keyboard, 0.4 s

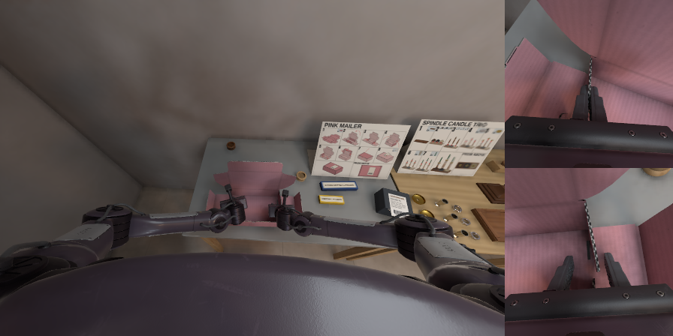R 128 798 310, 2 82 57, 100 0 -3, 45. L -97 767 330, -18 78 60, 97 2 26, 2. Base. Camera 824, 0 83 56, 100 0 0

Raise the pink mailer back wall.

R> d1 w1 x40 L> x2
